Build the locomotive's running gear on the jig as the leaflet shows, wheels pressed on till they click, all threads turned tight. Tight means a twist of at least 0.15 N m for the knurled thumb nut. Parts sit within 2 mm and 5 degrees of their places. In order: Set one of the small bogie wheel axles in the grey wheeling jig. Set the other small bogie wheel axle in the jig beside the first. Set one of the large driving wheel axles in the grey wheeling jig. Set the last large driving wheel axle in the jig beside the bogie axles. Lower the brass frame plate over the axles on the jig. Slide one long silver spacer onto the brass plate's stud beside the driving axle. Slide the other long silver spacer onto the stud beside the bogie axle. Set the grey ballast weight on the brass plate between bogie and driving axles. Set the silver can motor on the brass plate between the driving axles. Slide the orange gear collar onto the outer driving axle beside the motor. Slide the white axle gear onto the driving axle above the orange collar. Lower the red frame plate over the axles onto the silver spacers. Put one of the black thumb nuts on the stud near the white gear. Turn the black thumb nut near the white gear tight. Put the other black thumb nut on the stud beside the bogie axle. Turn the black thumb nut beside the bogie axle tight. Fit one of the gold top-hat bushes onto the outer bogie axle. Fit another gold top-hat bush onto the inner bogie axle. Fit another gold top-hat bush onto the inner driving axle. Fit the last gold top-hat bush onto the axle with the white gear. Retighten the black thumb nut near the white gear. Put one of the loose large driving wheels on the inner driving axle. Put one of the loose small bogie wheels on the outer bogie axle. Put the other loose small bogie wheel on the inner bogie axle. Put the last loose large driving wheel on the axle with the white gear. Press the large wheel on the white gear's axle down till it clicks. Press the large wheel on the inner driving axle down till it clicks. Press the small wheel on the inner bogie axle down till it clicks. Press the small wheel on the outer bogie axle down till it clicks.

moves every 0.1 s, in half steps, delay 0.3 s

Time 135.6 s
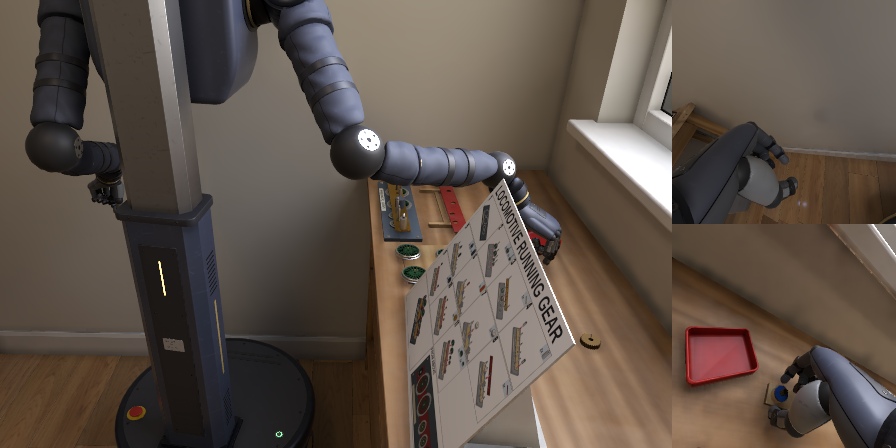C529 R611655501500600500596500474022t515522624i515573626m506544574r490540566l479539560e515587477 L356675584500600500560500420010t515471624i515436626m506456574r490460566l478461559e375592491

Rt500503501i500494500
Rt500503501i500494500
Rt500504500i500494500
Rt500506500i501493500
Rt500504500i500498500
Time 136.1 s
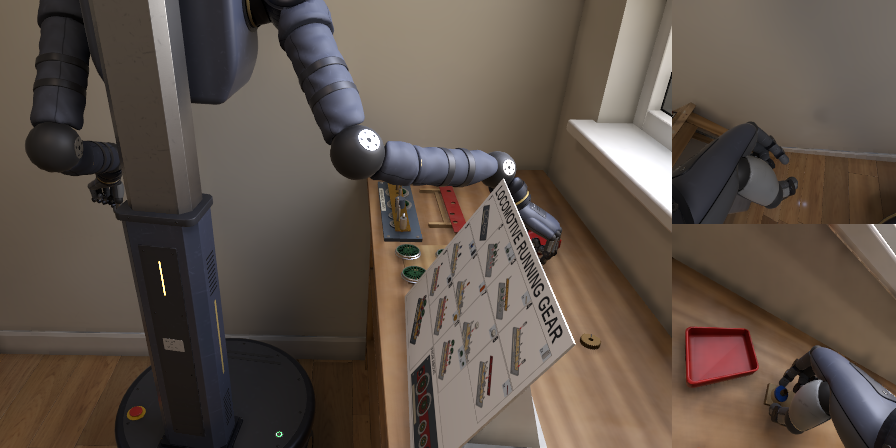C529 R611655501500600500596500474013t515526625i515565626m506544574r490540566l479539560e515587477 L356675584500600500560500420010t515471624i515436626m506456574r490460566l478461559e375592491

Rt500506498i501493497m500500499l500500499
Rt501511496i502488495m500500497r500500497l500500498
Rt501515495i502484494l501500497
Ri502486495m500500497r500500497
Rm500500497r500500497l501500497
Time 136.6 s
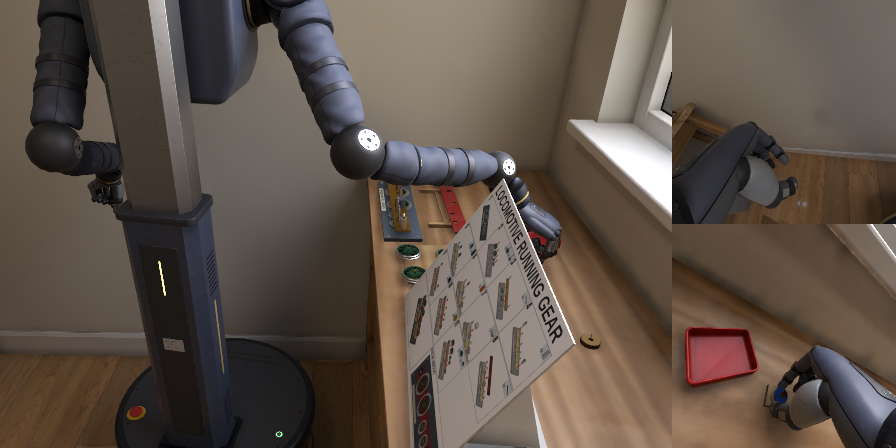C529 R611655501500600500596500474009t515529625i516561626m506544574r490540566l479539559e515587477 L356675584500600500560500420010t515471624i515436626m506456574r490460566l478461559e375592491

Rt501515496m500500497r500500497
Rm500500497r500500497l500500498
R500496500m500500497r500500497l500500498
R500482500
R498462500m500500497r500501498l500501498
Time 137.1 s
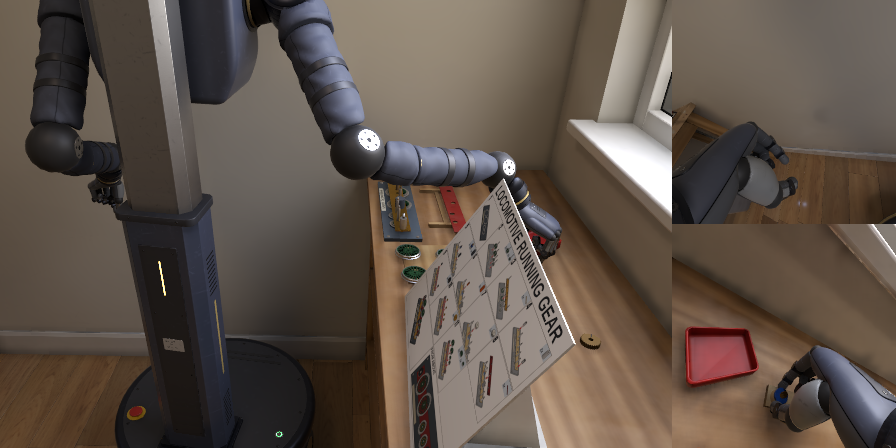C529 R611655501500600500596500474008t515529624i516560625m506544569r490540560l479539555e515587477 L356675584500600500560500420010t515471624i515436626m506456574r490460566l478461559e375592491

R492438508500496500500
R483424521500490500500m500500497e497468468
R463436545500488502500t502515496m500501498r499501499l500501499
R447458566498488501500
R439478576498488500500
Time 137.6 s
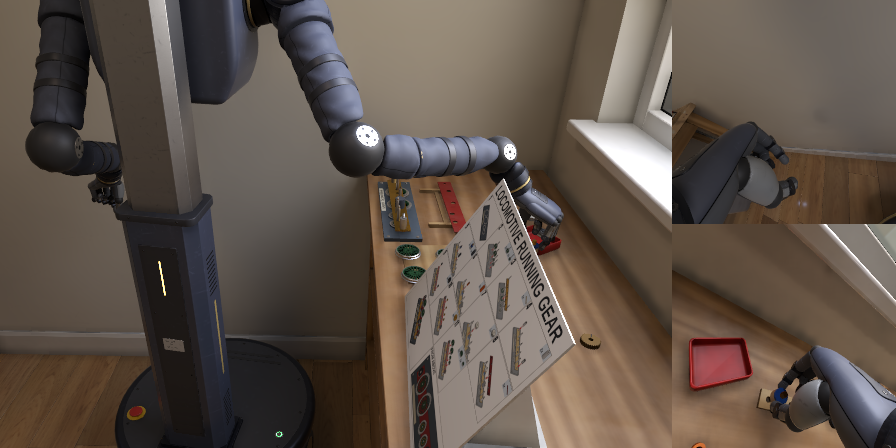C529 R610645502500600500597500476008t515529624i516560625m506545565r491541557l479540552e514584474 L356675584500600500560500420010t515471624i515436626m506456574r490460566l478461559e375592491

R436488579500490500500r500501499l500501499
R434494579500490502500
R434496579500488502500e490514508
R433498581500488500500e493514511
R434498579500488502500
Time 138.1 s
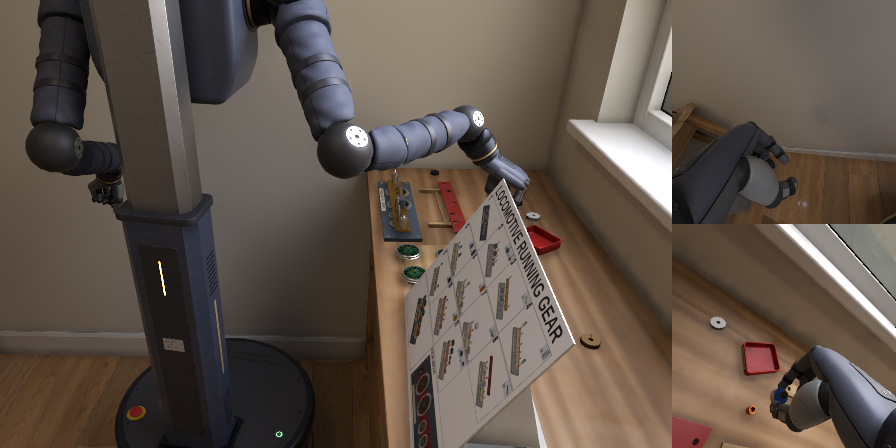C529 R594636521500600499599499486009t515529624i516560625m506545563r490542556l478541551e509584471 L356675584500600500560500420010t515471624i515436626m506456574r490460566l478461559e375592491

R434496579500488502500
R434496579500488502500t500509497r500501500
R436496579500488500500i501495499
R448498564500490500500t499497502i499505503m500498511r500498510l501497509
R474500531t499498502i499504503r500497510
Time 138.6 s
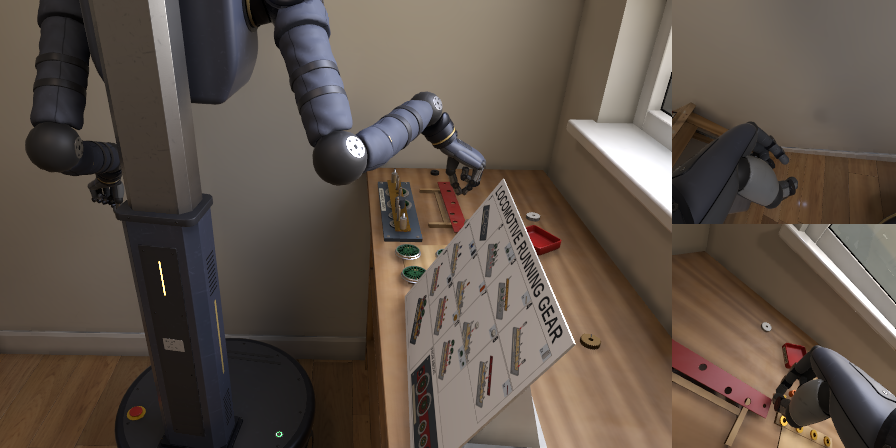C529 R576635543500600498600500497000t517539622i517550622m506545563r490542556l478542551e507589475 L356675584500600500560500420010t515471624i515436626m506456574r490460566l478461559e375592491

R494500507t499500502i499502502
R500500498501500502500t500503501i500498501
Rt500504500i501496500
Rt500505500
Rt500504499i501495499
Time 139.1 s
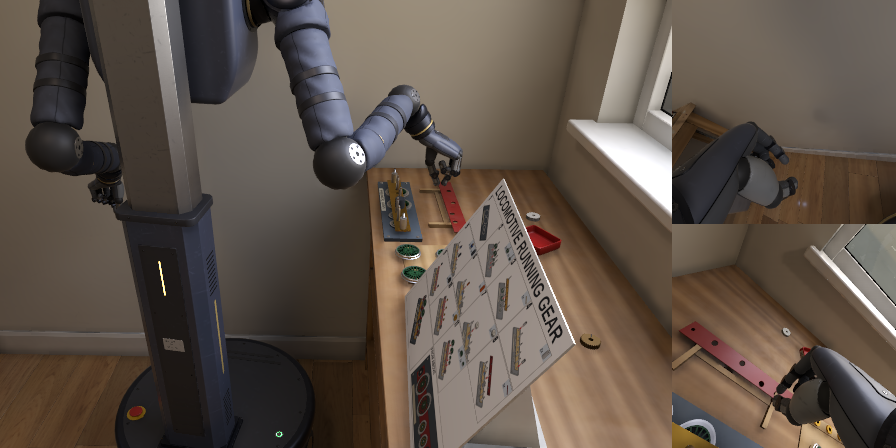C529 R568635553500600498600500503000t515538624i516554626m506543574r490540566l479539560e507594481 L356675584500600500560500420010t515471624i515436626m506456574r490460566l478461559e375592492

R501500496500496500500t500500499i500499499
R504500491500490500500t500489500i499510500
R508502483500482500500t500481500i498524501
R512504476500474500500t500481500i498522499
R515502471500468500500
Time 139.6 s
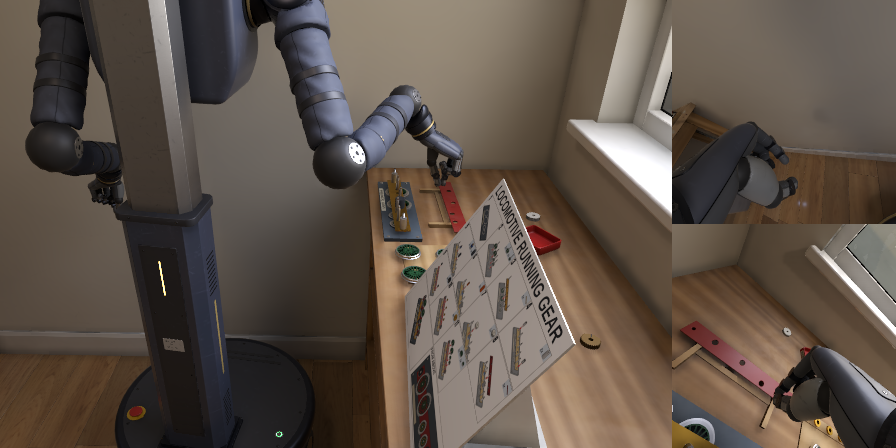C529 R568635552500600498600501505000t515539624i517551626m506543574r490540566l479539560e507593480 L356675584500600500560500420010t515471624i515436626m506456574r490460566l478461559e375592492

R516502469502466500500
R516504469502464500500
R516504469500464500500e498456465
R516502469500466500500e492468473
R516502469502466500500e495468476
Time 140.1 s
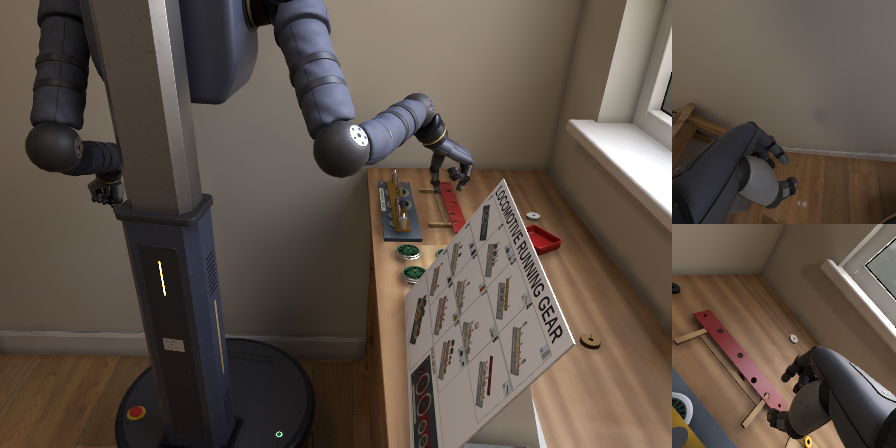C529 R571636545500600499595501532026t515519624i515575625m506543574r490540566l479539560e508583469 L356675584500600500560500420010t515471624i515436626m506456574r490460566l478461559e375592492

R514504468502466500500e504460476
R516504469500466500500e511456478
R516504469500464500500e516458483
R516506469500464500500e520460486
R516506469500466500500e514472491
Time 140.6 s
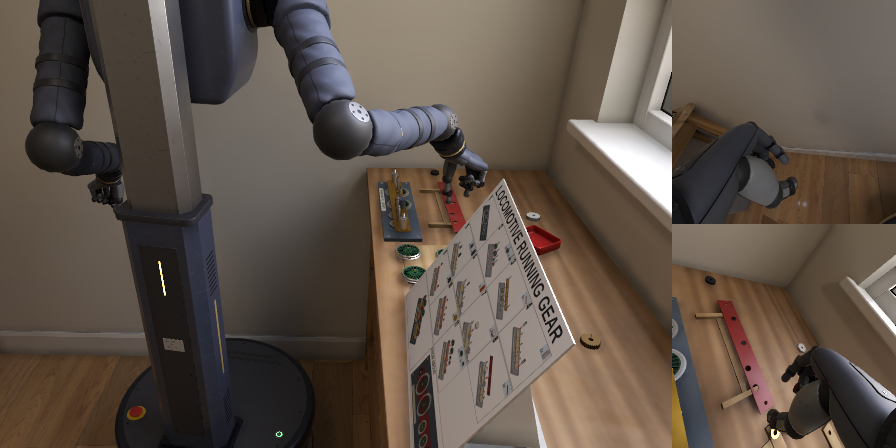C529 R576637537500600499579501561026t515518624i515575625m506543574r490540566l479539560e508571462 L356675584500600500560500420010t515471624i515436626m506456574r490460566l478461559e375592491

R516506469500466500500e509488498
R516508469500464500500e505502503
R516510469502464500500e502516509
R515512471502464500500e501528515
R515514473500464500500e502536519
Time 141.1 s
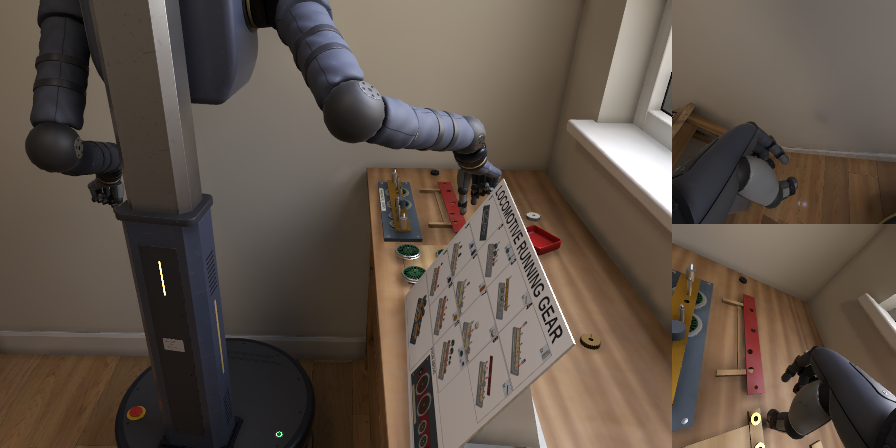C529 R580638528500600499555501583026t515518624i515575625m506543574r490540566l479539560e512563459 L356675584500600500560500420010t515471624i515436626m506456574r490460566l478461559e375592491

R511518478500466500500e505540524
R508524485500468500500e508542529
R504522493500472500500e508534527
R500516498500480500500e507524520
R500510500500490500500e504514511
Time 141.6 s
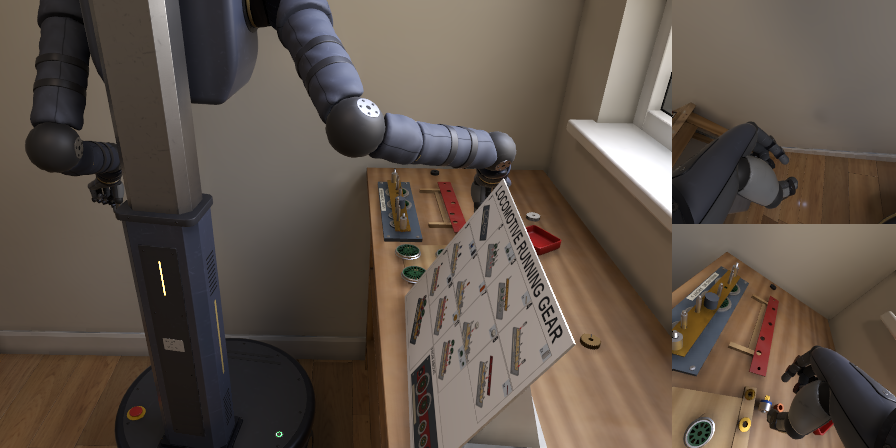C529 R584642521500600500526500597026t515518624i515575625m506543574r490540566l479539560e513571463 L356675584500600500560500420010t515471624i515436626m506456574r490460566l478461559e375592491

hold
hold
R502508499
R507522498
R507536498498502500500
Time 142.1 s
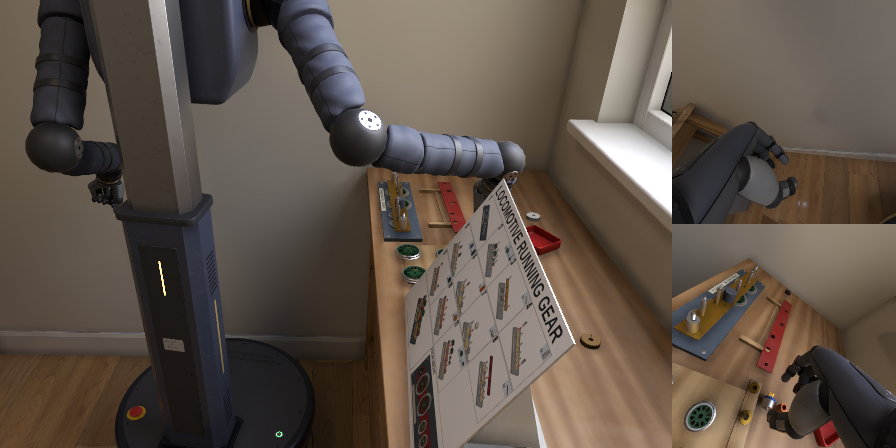C529 R584646520500600500513500599026t515518624i515575625m506543574r490540566l479539560e514577468 L356675584500600500560500420010t515471624i515436626m506456574r490460566l478461559e375592491

R502544499
R500538500
R500528500
R500514500
R500504500
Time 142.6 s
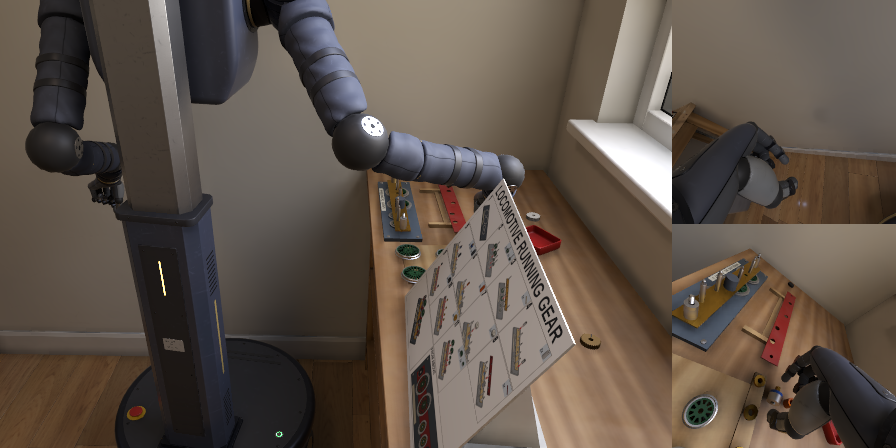C529 R585654520500600500514501599026t515518624i515575625m506543574r490540566l479539560e515580470 L356675584500600500560500420010t515471624i515436626m506456574r490460566l478461559e375592491

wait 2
Rt500506500i500496500
hold
Rt500505500i500496500
Rt500504500i500496500
Rt500504500i500496500
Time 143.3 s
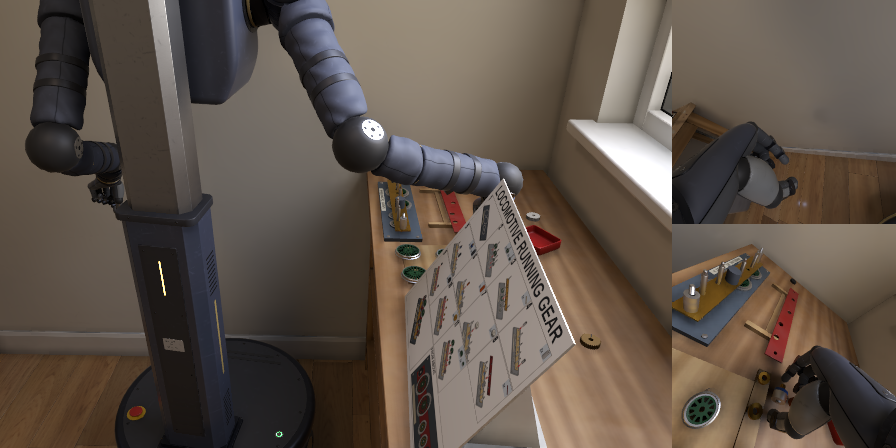C529 R585657520500600499514501599024t515519624i515574625m506543574r490540566l479539560e516582472 L356675584500600500560500420010t515471624i515436626m506456574r490460566l478461559e375592491

Rt500504500i500496500
Rt500504500i500496500
Rt500504500i500498500
Rt500503499i500497499
Rt500507498i501492498m500500498r500501498l500501498
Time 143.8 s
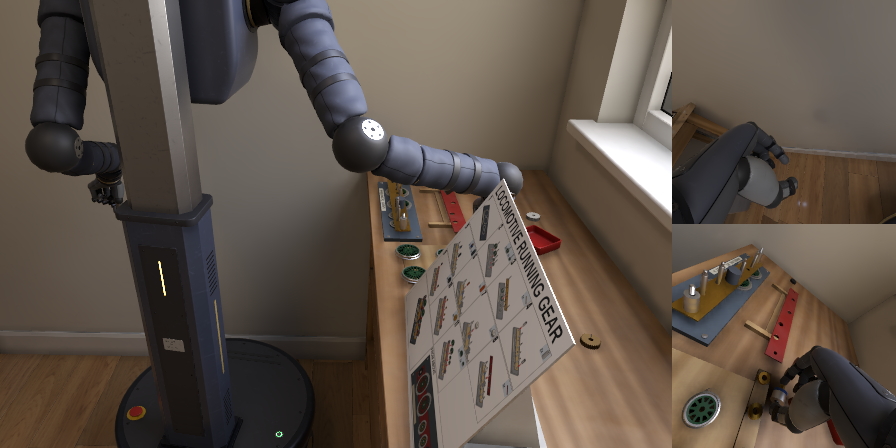C529 R585657520500600499514501599014t515527624i515568625m506543574r490540566l479539560e516582472 L356675584500600500560500420010t515471624i515436626m506456574r490460566l478461559e375592491

Rt501510497i502488497m500500497r500500497l501500497
Rt501510497m500500497r500500497l501500497
Rt501511497m500500497r500500497l501500497
Rm500500497r500500497
Rm500500497r500500497l500500498
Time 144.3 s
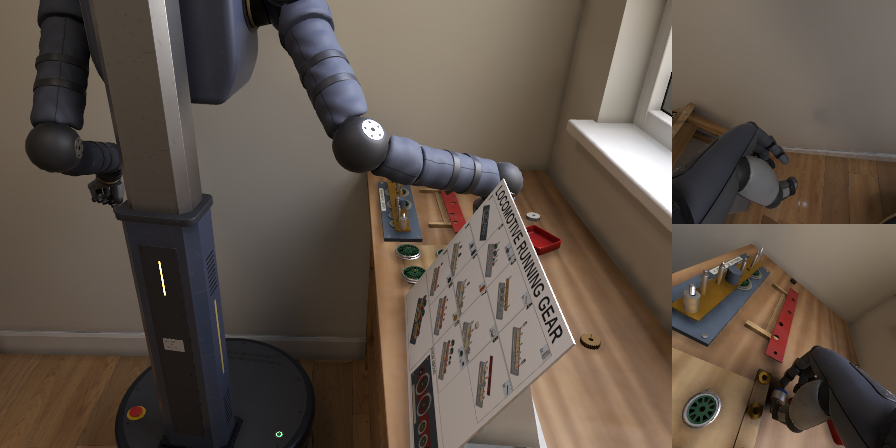C529 R585657520500600499514501599012t515528624i515567625m506544572r490541564l479539558e516582472 L356675584500600500560500420010t515471624i515436626m506456574r490460566l478461559e375592491

Rm500500497r500500497l500500498
hold
R500492500m500500497r500501498l500501498
R500478500
R502466511500498498500
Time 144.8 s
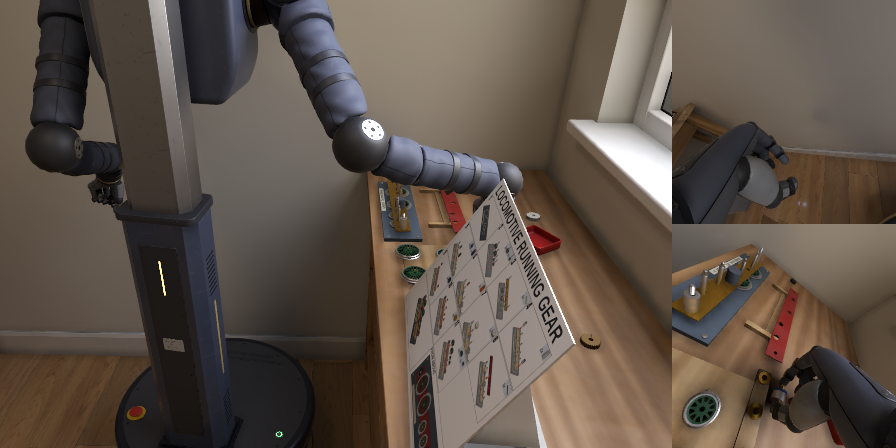C529 R585657520500600499514501599011t515529624i516567625m507544567r490540559l479539554e516582472 L356675584500600500560500420010t515471624i515436626m506456574r490460566l478461559e375592491

R508456529500494500500m500501498r499501498l500501499
R515462551500486500500
R520480573500478500500
R523496586500474500500r500502499l500501499
R526500588500474500500
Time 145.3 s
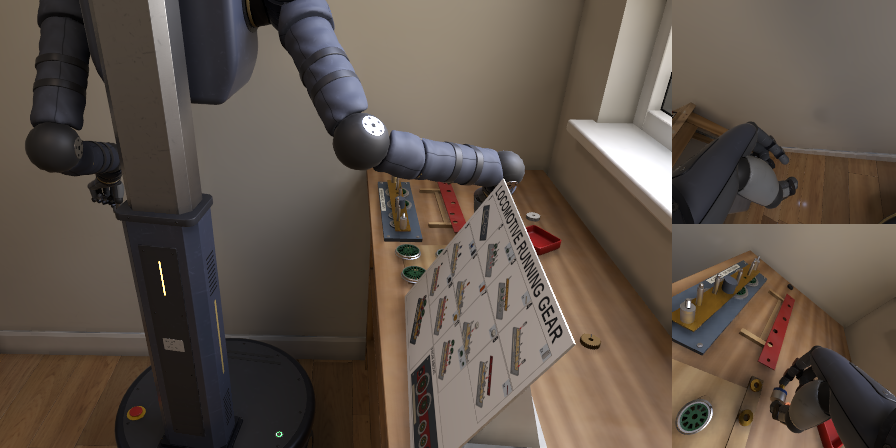C529 R586650523500600499512500599012t515529624i516567625m507544564r490541557l479540552e517579471 L356675584500600500560500420010t515471624i515436626m506456574r490460566l478461559e375592491

R524500588500474500500
R522498588500474500500
R523498586500474500500
R525498586502474500500
R523504584502476500500
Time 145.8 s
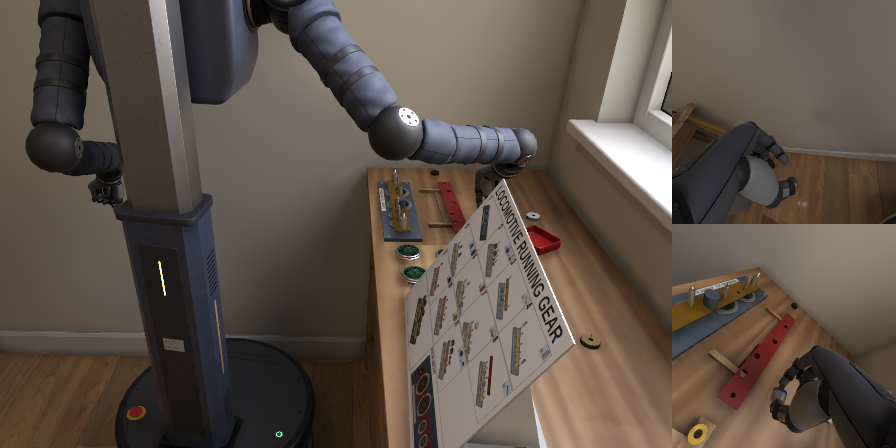C529 R592648545500600499489501599012t515529624i516567625m507545563r490543556l478542551e533580483 L356675584500600500560500420010t515471624i515436626m506456574r490460566l478461559e375592491

R521514577500478500500
R515524557500484498500
R508532527500492498500
R501532506
R500524500
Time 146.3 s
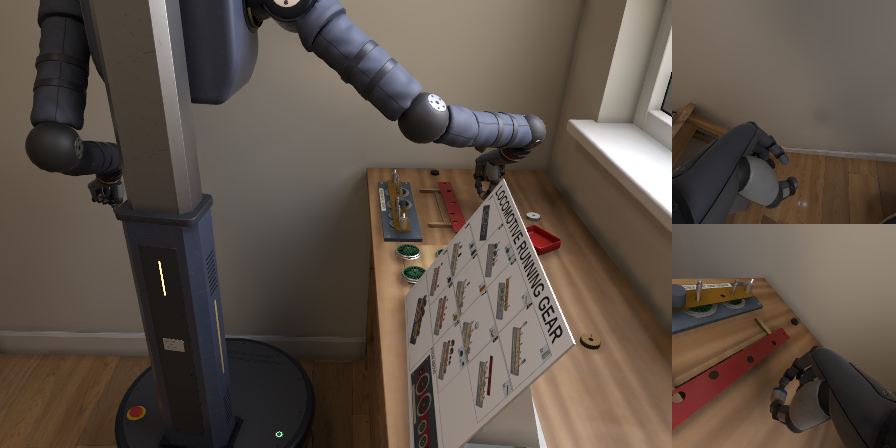C529 R598649568500600500466500594012t515529624i516567625m507545563r490543556l478542551e547580506 L356675584500600500560500420010t515471624i515436626m506456574r490460566l478461559e375592491

R500514500
hold
hold
Rt502511497
hold
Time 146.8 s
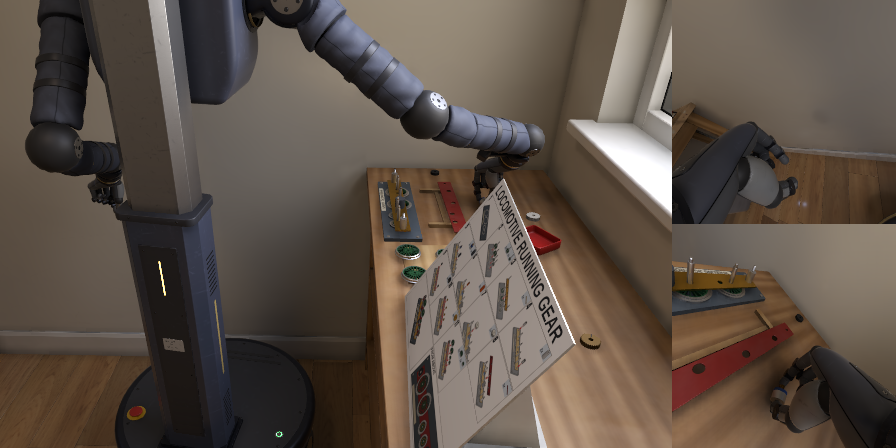C529 R600656571500600500463500593012t515529624i516567625m507545563r490543556l478542551e548582514 L356675584500600500560500420010t515471624i515436626m506456574r490460566l478461559e375592491

Rt501505499i500495499
R500502500t499500500i500499500
Rt499498500i500501500
Rt499497500i500503500
Rt500497500i500504500
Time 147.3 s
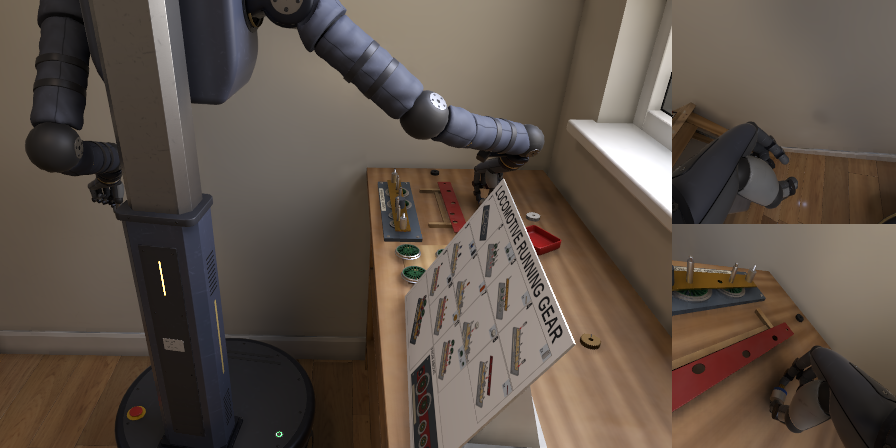C529 R599656571500600500463500593012t516529624i516567625m507545563r490543556l478542551e548582514 L356675584500600500560500420010t515471624i515436626m506456574r490460566l478461559e375592491

hold
Rt500497500m500499505r500498504l500498504
Rt500497500m500498507l500499503
Rm500499507r500498507l501498506
Rm500500506r500500504l501500503
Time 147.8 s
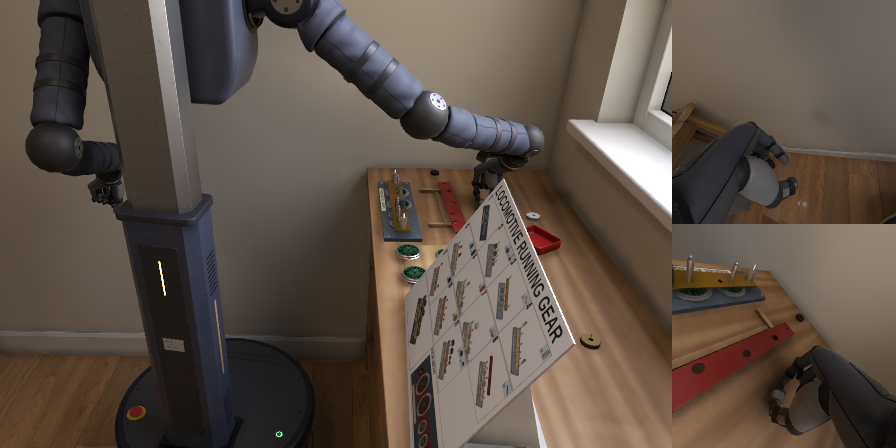C529 R599656571500600500463500593018t515525624i515571625m507545563r490543556l478542551e548582514 L356675584500600500560500420010t515471624i515436626m506456574r490460566l478461559e375592491

Rr500500504l500500503
Rm500501503l500500502
Rr500500502
R500496500
R500492500r500499501l501500501
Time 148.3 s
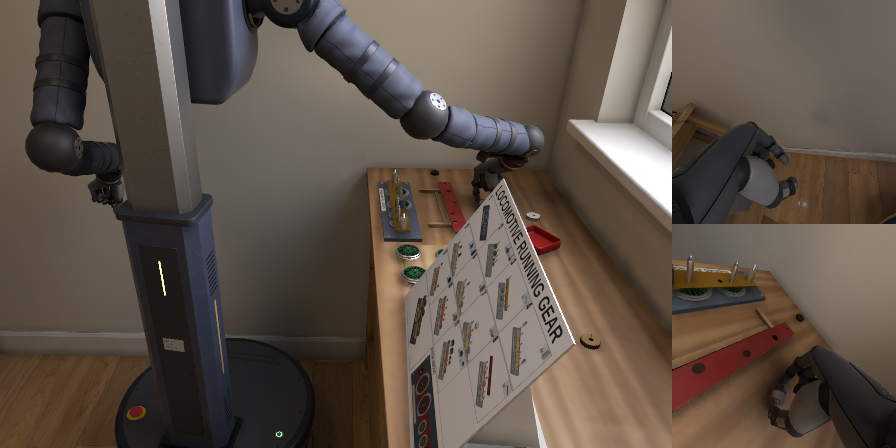C529 R599656571500600500463500593021t515522624i515572625m507543573r490541563l478540557e548582514 L356675584500600500560500420010t515471624i515436626m506456574r490460566l478461559e375592491

R500482500r500499501
R500472500e505486481
R498472500499508496500l500499501e502486467
R498482501494520490500
R496488501493528486500
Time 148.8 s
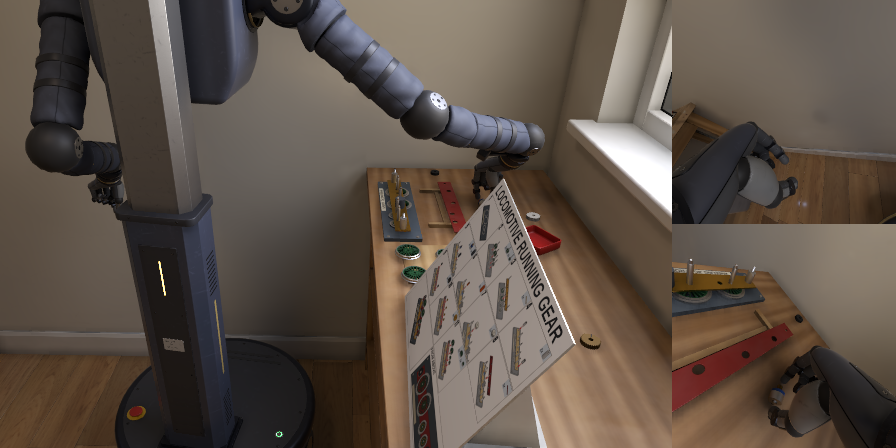C529 R600655571500600500463500593021t515522624i515572625m507544574r490540566l479540559e548581513 L356675584500600500560500420010t515471624i515436626m506456574r490460566l478461559e375592491

R498488501494530482500
R496490501494532482500
R496490501494532484500
R497490503494532484500
R497490503492532484500
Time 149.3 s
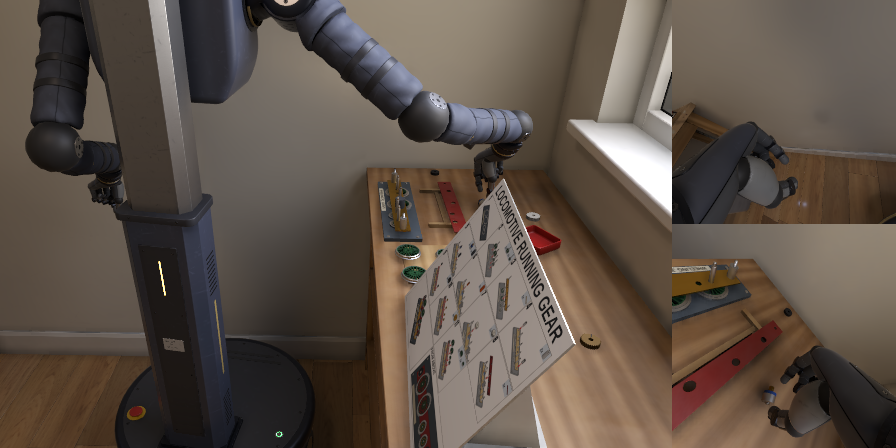C529 R600649571510599494481508598021t515522624i515572625m507544574r490540566l479539560e545579502 L356675584500600500560500420010t515471624i515436626m506456574r490460566l478461559e375592492

R497490503492532484500
R497490503494532482500
R497490505494532482500
R497490505492532484500
R499490506492532484500
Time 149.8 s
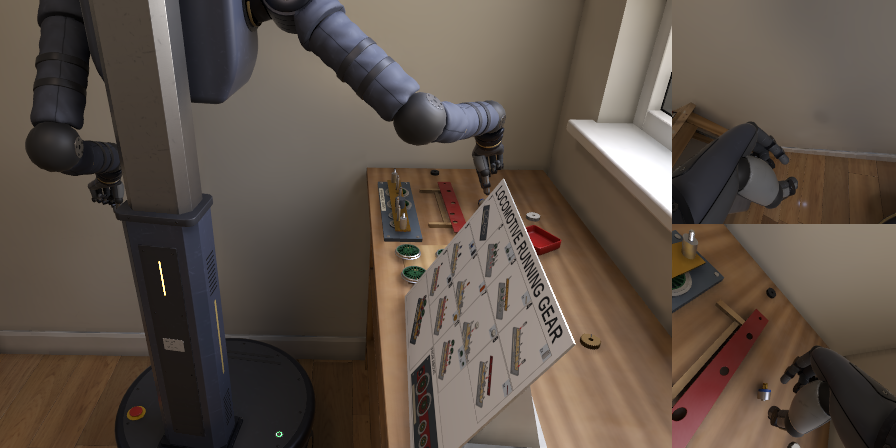C529 R599647571522596482513515598021t515522624i515572625m507544574r490540566l479539560e543578494 L356675584500600500560500420010t515471624i515436626m506456574r490460566l478461559e375592492

R499490506492532482500
R496492507492532482500
R496492509492532482500
R498492510492530482500
R498494510492530482500
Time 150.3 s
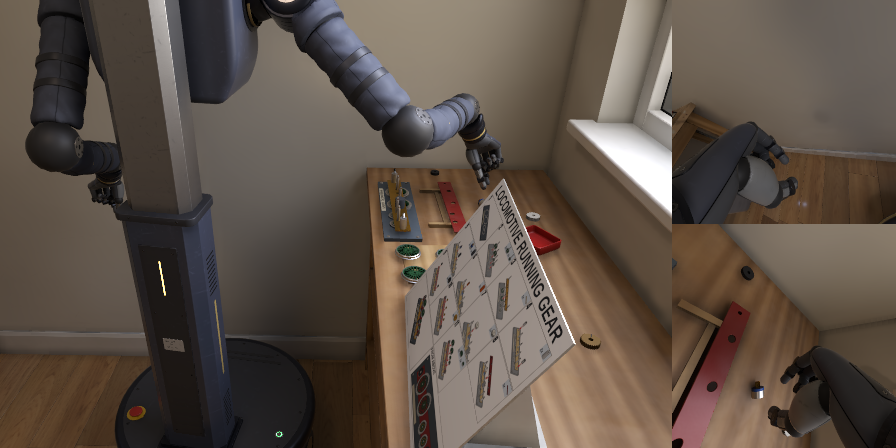C529 R599644572530590468544517588021t515522624i515572625m507544574r490540566l479539560e537585497 L356675584500600500560500420010t515471624i515436626m506456574r490460566l478461559e375592492

R496496509492532484500
R495498511492532484500
R495498513492532482500
R495500513492532482500
R497500514494530484500
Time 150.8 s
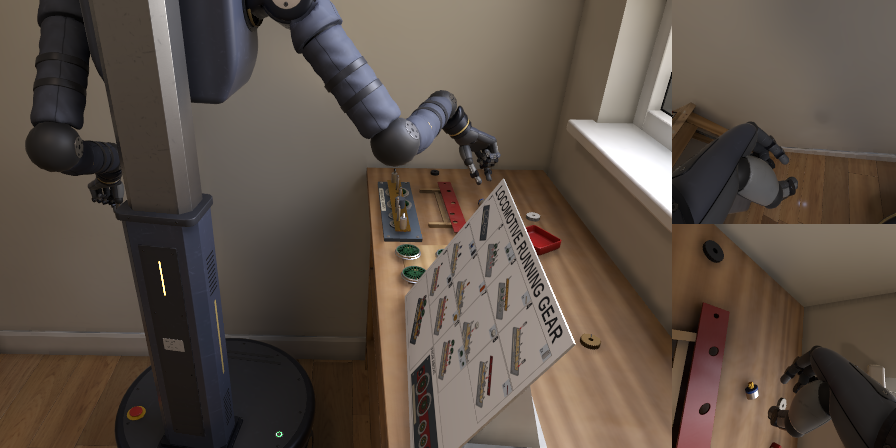C529 R598642574532582452570513570021t515522624i515572625m507544574r490540566l479539560e533593507 L356675584500600500560500420010t515471624i515436626m506456574r490460566l478461559e375592492

R497502512494530484500
R498502510493526486500
R496502507495518488500
R497500503498510493500
R500500500499506498500
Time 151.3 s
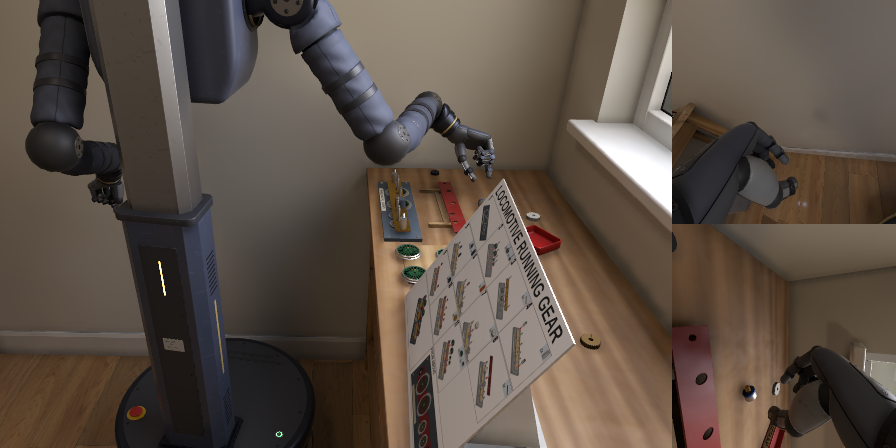C529 R597641577528574438589504545021t515522624i515572625m507544574r490540566l479539560e530599521 L356675584500600500560500420010t515471624i515436626m506456574r490460566l478461559e375592492

R500500500
hold
hold
R501510494
R505522487
